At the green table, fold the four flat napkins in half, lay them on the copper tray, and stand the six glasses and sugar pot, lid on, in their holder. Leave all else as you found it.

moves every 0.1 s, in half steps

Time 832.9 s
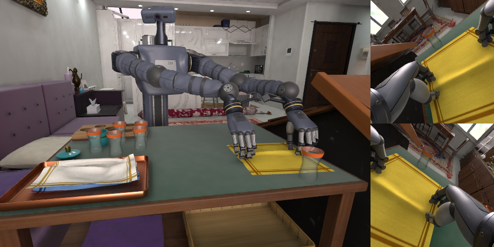C516 R550569407509600499515497401032t515526624i521570625m504575625r487571622l473572609e470510468 L595569414497600497485503599030t515476624i521432625m504429625r488433622l472431610e568519514

Lt499509501r500493500
Rt500495501 Lt500508500r500496500
Ri500499500m500499501r500499500l500499500 Lt500503500i500501500m500502500r500501500l500501500
Rt499498500m500499500 L500508500t500495500i500501500m500501500r500504500l500505500
L501510498t501489499i500503500m500502500
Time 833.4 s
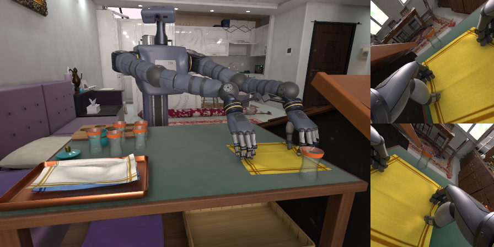C516 R550569407509600499515497401039t515520624i521574626m504574626r487575622l473577609e470510468 L595569414497600497485503599040t515482624i521426625m504426625r488427622l472425610e568519514

Rt499498500 Li500502500
L501512498
Lt499503500i500500501r500497500l500497500
R503508500t500500501i500498500m500498500r500498500l500498500 Lt499505501
Rt500502500i500497500m500499500r500493500l500493500
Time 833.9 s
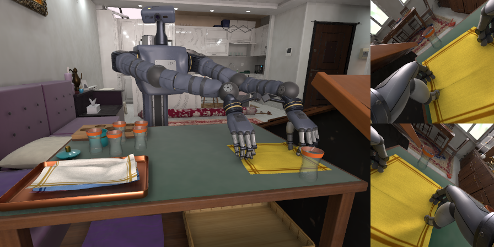C516 R550569407509600499515498401039t515520624i521573626m504574625r487574622l473576609e471510469 L595569414497600497485503599034t515476624i521427626m504427625r488427622l472425610e568519514

Rt501507499i500495499m500498500 Lt499505501
Rt501508499i500495499m500498500r500494500l500495500 L501512498t500506501
Rl500497500 L501514498t500503501i500501500m500501500r500502500l500501500
Rm500497500
Rr500498500l500498500 Lm500501500
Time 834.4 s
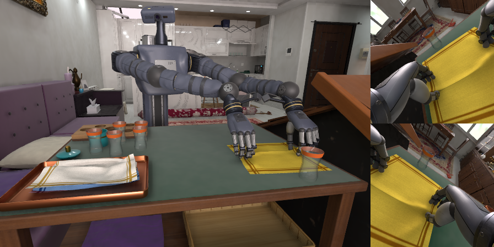C516 R550569407509600499515497401027t516528624i521567625m504572625r487566622l473568609e471510469 L595569414497600497485503599034t515477624i521428626m504428625r488428622l472425610e568519513

Rt499499500l500498500 Ll500501500
R501510498r500498500l500498500
R501510498503500500500t499498500m500498500
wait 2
Rt500498500
Rt500498501i500501501
Lt501503500
hold
